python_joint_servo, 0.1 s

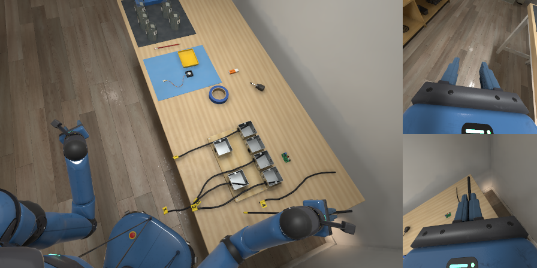R joints 23 38 124 -22 -108 -160, 557 -504 347, 54 -61 -58, -81 -56 -17, 7. L joints 29 -5 141 -29 -87 -156, 378 506 162, 35 74 -57, 91 -42 0, 48. Torso joints 586. Base. Camera 278 -146 1048, 38 17 -91, 51 -86 6
right.servo_j([0.402, 0.661, 2.160, -0.379, -1.892, -2.790])
right.gripper.move(0.007)
left.servo_j([0.514, -0.085, 2.463, -0.499, -1.521, -2.724])
left.gripper.move(0.048)
torso.move(0.586)
base.move(0.000, 0.000, 0.000)

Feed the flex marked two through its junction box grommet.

right.servo_j([0.402, 0.662, 2.161, -0.379, -1.893, -2.790])
right.gripper.move(0.000)
